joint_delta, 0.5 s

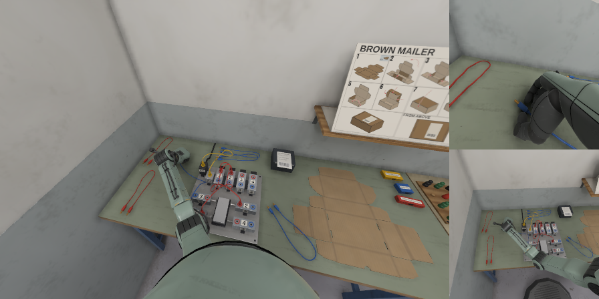R joints -35 31 74 -26 -72 71, 705 363 -2, 16 30 -94, 88 -47 0, 16, tips 22 32 129, 23 81 131, 7 53 89, -13 48 80. Torso joints 634. Base. Head 7 46. Camera 110 9 755, 69 8 -72, 11 -99 0

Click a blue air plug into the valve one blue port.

R500500498499501501491t500505500i501491500m500500500r500500500 B500500500
